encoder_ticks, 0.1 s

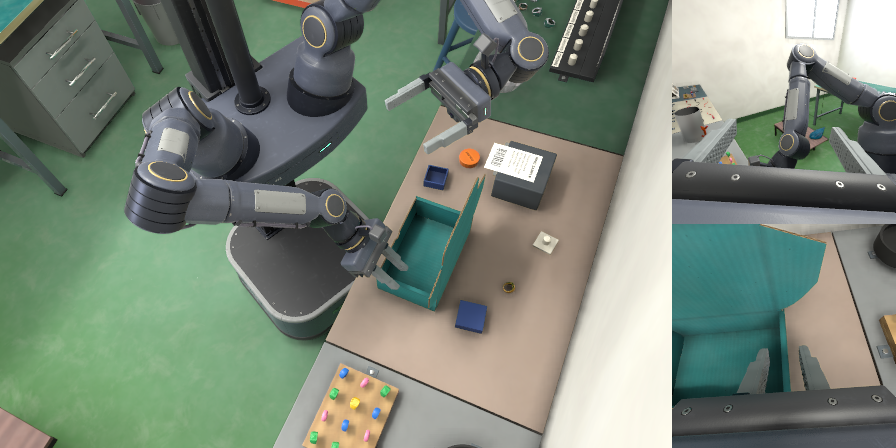R joints 13 55 34 113 50 -35 93, 541 -34 105, 60 28 -75, 42 -91 0, 34. L joints 10 28 8 88 58 89 61, 464 71 430, -16 -98 -9, -98 17 -8, 110. Torso joints 578. Base. Camera 921 -351 1179, -45 24 -86, 62 78 -10
2197,2674,2437,3330,2613,1650,3105,34,2161,2366,2136,3046,2712,3062,2741,110,578,0,0,2048

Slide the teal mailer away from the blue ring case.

2214,2710,2442,3334,2558,1626,3139,34,2161,2366,2136,3045,2712,3062,2742,110,578,0,0,2048
